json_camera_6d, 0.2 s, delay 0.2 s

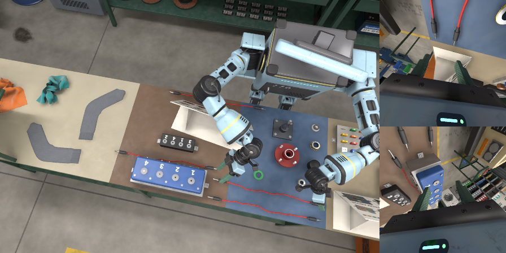R 142 218 1185, -58 62 53, 7 68 -73, 62. L 629 355 1229, 45 66 61, 40 -75 52, 62. Base. Camera 1410, -1 -36 -93
{"right": {"position": [0.142, 0.218, 1.185], "rotation": [0.814, 0.383, 0.437, 0.069, 0.683, -0.727], "gripper": 0.062}, "left": {"position": [0.629, 0.355, 1.229], "rotation": [-0.801, -0.009, 0.598, 0.399, -0.753, 0.523], "gripper": 0.062}, "base": [0.000, 0.000, 0.000]}

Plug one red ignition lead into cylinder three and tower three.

{"right": {"position": [0.167, 0.232, 1.227], "rotation": [0.781, 0.384, 0.492, 0.006, 0.784, -0.621], "gripper": 0.062}, "left": {"position": [0.634, 0.365, 1.276], "rotation": [-0.662, -0.038, 0.748, 0.436, -0.832, 0.344], "gripper": 0.062}, "base": [0.000, 0.000, 0.000]}
